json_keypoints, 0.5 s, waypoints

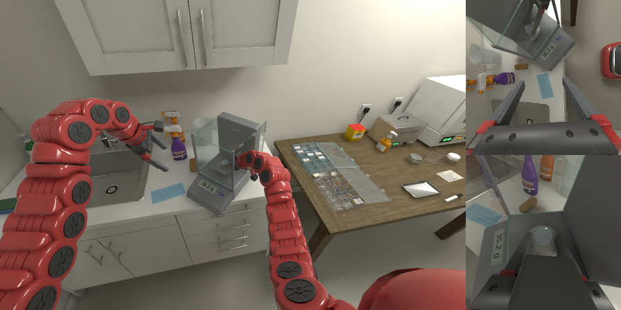R 814 -115 128, 66 40 -64, 52 -85 0, 48. L 698 121 313, 30 -32 -90, -95 -4 -30, 80. Camera 169 -16 754, 74 -15 -66, -20 -98 0
{"right": {"points": [735.0, -163.3, 204.6, 795.9, -86.5, 127.5, 831.4, -144.3, 127.8]}, "left": {"points": [662.1, 159.0, 421.0, 650.3, 119.2, 297.8, 745.5, 122.8, 328.1]}}

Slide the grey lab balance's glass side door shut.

{"right": {"points": [630.5, -278.2, 269.6, 672.3, -189.0, 193.1, 720.0, -237.3, 193.0]}, "left": {"points": [661.6, 158.2, 421.1, 650.0, 118.5, 297.8, 745.2, 122.0, 328.3]}}
